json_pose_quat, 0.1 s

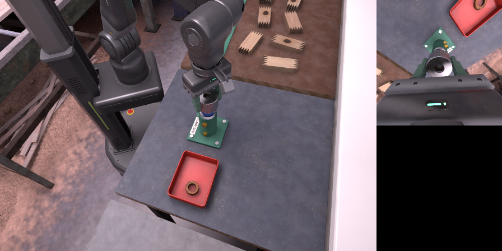R 285 -433 161, 1 0 -100, -95 -31 -1, 57. Camera 182 -814 674, 5 53 -85, 97 -24 -9
{"arm": {"position": [0.285, -0.433, 0.161], "rotation": [0.003, -0.810, 0.587, -0.002], "gripper": 0.057}}

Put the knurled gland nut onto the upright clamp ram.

{"arm": {"position": [0.285, -0.433, 0.141], "gripper": 0.046}}
